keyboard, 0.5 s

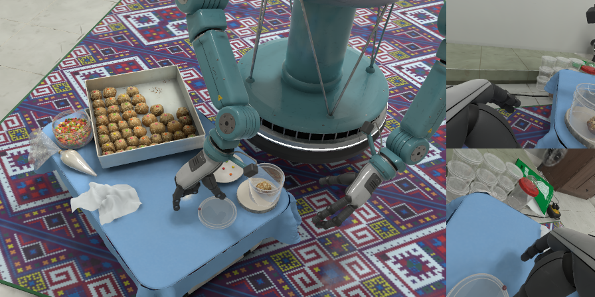R -42 808 620, 8 100 2, -97 9 -24, 62, tips 15 -7 124, 15 97 125, 6 44 74. L 236 819 634, -73 65 18, 24 0 97, 96, tips 15 12 123, 21 -106 124, 4 -106 125. Camera 851, 1 72 70, 100 -2 0

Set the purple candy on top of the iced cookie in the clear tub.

R> f2 k1 q18 j1 x23 thumb 0 6 -5 index 1 -19 -17
